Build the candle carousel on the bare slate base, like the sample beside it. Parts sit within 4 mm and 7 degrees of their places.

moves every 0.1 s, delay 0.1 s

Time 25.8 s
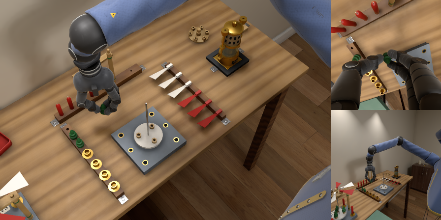C557 R451752419503600498599497516007t500484676i515513678m485513678e549637460

R555493512498531499500
R555494511498531499500
R554495506497531499500
R550496497497530499500e542510531
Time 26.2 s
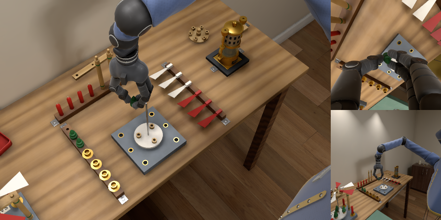C557 R474749425501600493596498471007t500484676i515513678m485513678e571636477

R527499476499521499500
R504504458500510499500
R493516464
R495523482
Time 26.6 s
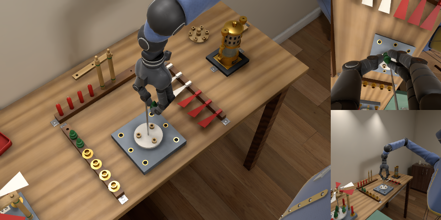C557 R487749418498600491582497443007t500484676i515513678m485513678e578639483

R500517495
hold
hold
hold
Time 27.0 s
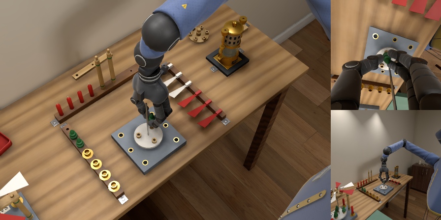C557 R486756414498600491582496442007t500484676i515513678m485513678e574643483

hold
hold
hold
R500499499
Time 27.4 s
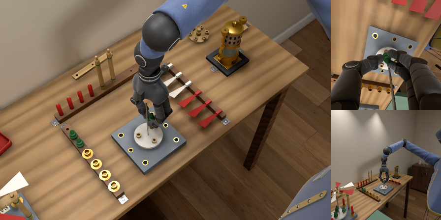C557 R486756413498600491582496443007t500484676i515513678m485513678e573643483

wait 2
R500501499
R501502500
R501502499
R501502499
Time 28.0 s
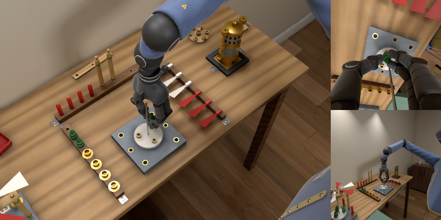C557 R486757413498600491582496443007t500484676i515513678m485513678e573643483

R500504498
R500505498
R500506499
R500506499e499503501
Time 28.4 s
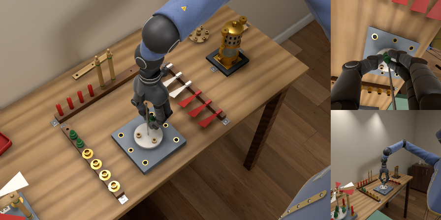C557 R486759413499600491582496443007t500484676i515513678m485513678e573645483

hold
hold
hold
hold
